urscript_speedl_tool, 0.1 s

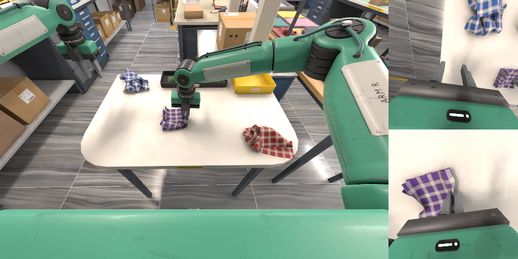R -40 469 437, -8 100 0, 100 8 2, 8. L -413 328 541, 0 100 0, 100 0 0, 41. Base. Head 0 52. Camera 488, 0 79 61, 100 0 0

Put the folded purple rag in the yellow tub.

speedl(in_tool([0.003, -0.004, -0.047, 0.00, 0.00, 0.00]), a=5) # right
rq_move(238) # right
speedl(in_tool([0.000, 0.000, 0.000, 0.00, 0.00, 0.00]), a=5) # left
rq_move(160) # left
set_base([0.000, 0.000, 0.00])
set_head([0.00, 0.00])
